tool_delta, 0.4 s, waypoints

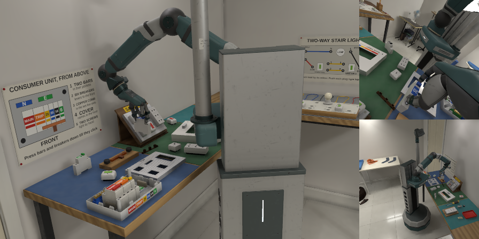R -189 419 1337, 9 99 14, 84 0 -54, 24, tips 18 19 124, 16 72 125, 7 45 63. Base. Camera 586, -2 31 95, 100 6 0

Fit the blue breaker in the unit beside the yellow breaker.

R500500500500500500485t501532490i504467488m500500500 B458500500
